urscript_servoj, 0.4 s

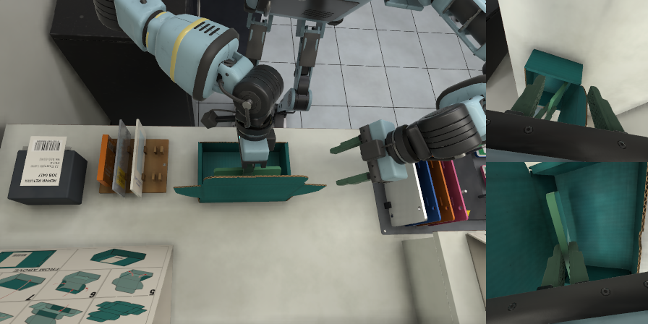R joints 135 31 -96 96 80 -76 -33, 618 -125 104, 39 5 -92, -91 -15 -39, 8. L joints 130 32 -85 85 110 -72 -25, 595 71 146, 7 -50 -86, 98 20 -4, 60. Torso joints 308. Base. Camera 815 -180 724, -33 7 -94, -9 99 10
servoj([2.3524, 0.5407, -1.6811, 1.6702, 1.3909, -1.3341, -0.5680]) # right
rq_move(236) # right
servoj([2.2674, 0.5534, -1.4922, 1.4776, 1.9144, -1.2539, -0.4440]) # left
rq_move(115) # left
set_torso([0.308])
set_base([0.000, 0.000, 0.0000])

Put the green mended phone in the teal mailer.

servoj([2.2864, 0.6008, -1.7723, 1.8394, 1.0669, -1.1675, -0.3521]) # right
rq_move(190) # right
servoj([2.2797, 0.5541, -1.5054, 1.4779, 1.9249, -1.2476, -0.4461]) # left
set_torso([0.307])
set_base([0.000, 0.000, -0.0003])
